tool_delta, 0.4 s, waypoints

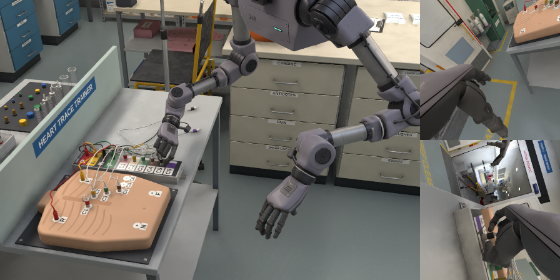R -183 995 1344, -49 72 -49, 35 -36 -87, 9, tips 15 29 109, 22 64 109, 5 43 72, -11 41 64, -27 38 57. L 178 904 949, 0 100 0, 83 0 56, 96, tips 15 12 123, 26 -105 124, 5 -106 125, -16 -106 122, -40 -102 103. Base. Camera 1044, 0 56 83, 100 1 0

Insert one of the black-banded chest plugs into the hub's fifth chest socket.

R500501498501500499501t500499499i500500501m500502506r500499504l500500502 L500500500 B500500500
